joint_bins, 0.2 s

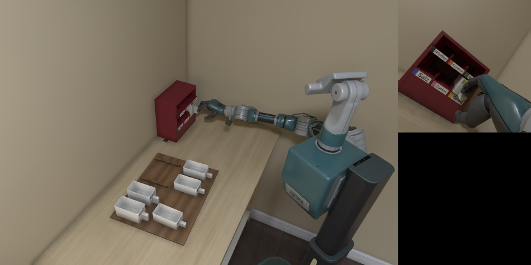R joints 58 26 -66 66 16 -6 46, 779 -7 106, 61 37 -70, 60 36 71, 40, tips 15 19 124, 24 75 125, 7 74 125, -10 40 66, -22 39 59. Torso joints 706. Base. Camera -317 742 1050, 65 -43 -63, -54 -84 2

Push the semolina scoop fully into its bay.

134 122 123 116 131 133 129 108 128 128 128 128 128 128 128 128 128 128 128 128 128 128 128 128 128 128 128
